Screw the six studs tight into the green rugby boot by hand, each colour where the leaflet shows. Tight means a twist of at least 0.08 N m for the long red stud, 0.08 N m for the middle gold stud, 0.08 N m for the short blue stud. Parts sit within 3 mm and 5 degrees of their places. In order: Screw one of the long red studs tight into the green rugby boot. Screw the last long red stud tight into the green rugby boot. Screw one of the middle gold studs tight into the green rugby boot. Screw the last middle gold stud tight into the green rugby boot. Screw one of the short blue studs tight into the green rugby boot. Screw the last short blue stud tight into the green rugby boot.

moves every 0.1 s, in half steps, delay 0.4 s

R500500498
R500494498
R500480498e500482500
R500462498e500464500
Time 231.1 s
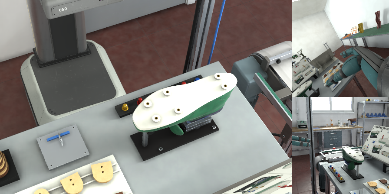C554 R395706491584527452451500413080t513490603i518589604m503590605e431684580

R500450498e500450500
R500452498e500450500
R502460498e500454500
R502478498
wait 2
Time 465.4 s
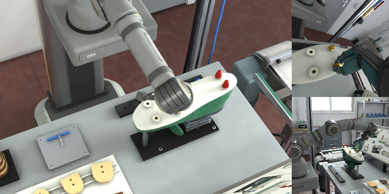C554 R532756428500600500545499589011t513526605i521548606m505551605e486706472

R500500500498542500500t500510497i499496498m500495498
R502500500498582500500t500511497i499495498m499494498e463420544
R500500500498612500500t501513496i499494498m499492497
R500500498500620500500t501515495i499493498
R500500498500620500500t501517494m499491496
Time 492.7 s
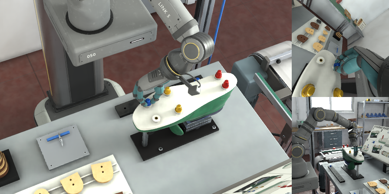C554 R512757433500600500401500489010t512527605i521548605m505551606e490684495

R500498500500372500500m500502499
R500498500500372500500
R500498500500380500500i499500500
R498498500500398498500
R498500500500416498500
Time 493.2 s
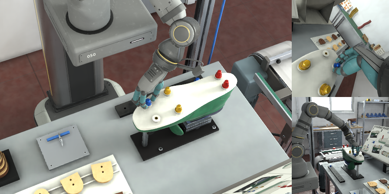C554 R512757433500600500433500425022t512522605i521556605m505557606e479676508

R498500498500426498500t500501500
R498498496500432498500
R498498496500436500500
R498498496500440500500
R498500498500440500500
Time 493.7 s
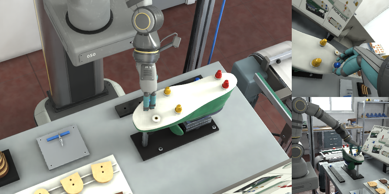C554 R513757434500600500512500401023t512521605i520557605m505557605e471673518

R500500498500432500500
R500500498500416498500
R502498498500400498500
R502498498500386498500
R502498498500376498500
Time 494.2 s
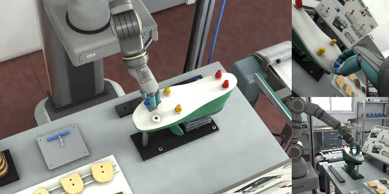C554 R512757433499600501558501418022t512522605i520557605m505557605e470673516

R500500500500370498500
R498500500502370500500
R498502500502370500500
R498502500502372500500
R498502500502372500500
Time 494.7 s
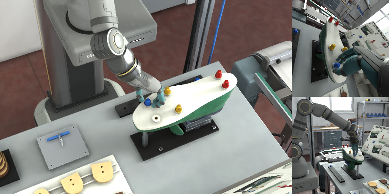C554 R513757433500600500599500489022t512522605i520557605m505557605e471678500

R498500500500380502500
R500500498500416502500
hold
R498500500
hold
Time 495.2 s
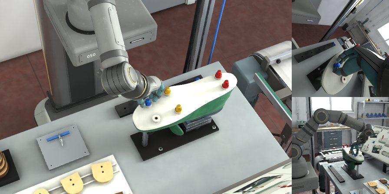C554 R512757433501600500561500579022t512522605i520557605m505557605e476691481

R498500500500500500500
hold
hold
Rt500504500i500497500m500497500
Rt500506500i500495500m500495500
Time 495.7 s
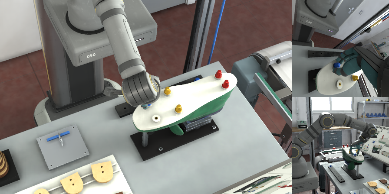C554 R512757433500600500537500593022t512522605i520557605m505557605e478694478

R500498500t500506500
Rt500506500i500495500m500495500
Rt500501500i500495500m500495500
Ri500495500m500495500
Ri500494500m500500499
Rt500506498i500499499m500498499
Rt501512497i499497498m500496498
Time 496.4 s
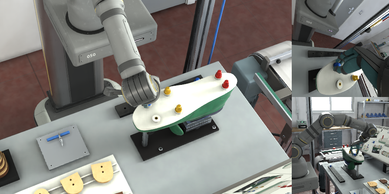C554 R512757433500600500538500593011t513527605i520550606m505551606e478694478

Rt501514496i499496498m500494498
R500500500500508500500t501512496
R500500500500544500500
R500500502500584500500m499493497
R500500500500612500500
R500500500500620500500t501513496i499496498m499493497
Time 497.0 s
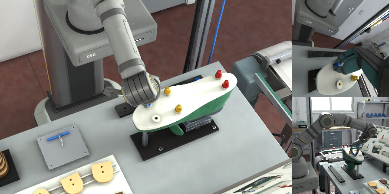C554 R512757433500600500538500593008t513528605i520548605m506551606e478694479

R500500500500622500500t501515496i499495498m499492497
R500500500500622500500t501516495
R500500500500622500500
R502500498500622500500m500491496
R502500498500620502500t502515495
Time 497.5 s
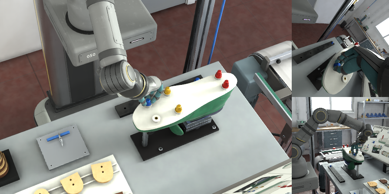C554 R512757433500600500590500544008t513528605i520547605m505551605e471682491

R500500498500616502500
R500500500498598500500
R500500500498578500500
R500500498500564500500
R500500498500558500500
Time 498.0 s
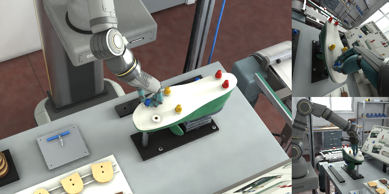C554 R512757433500600501587501451007t512529605i520547605m506551606e470674512

R502500498500558500500
R502500498500558500500
R502500498500560500500
R500500498500562502500
R500500496500578502500t504514495m499491496
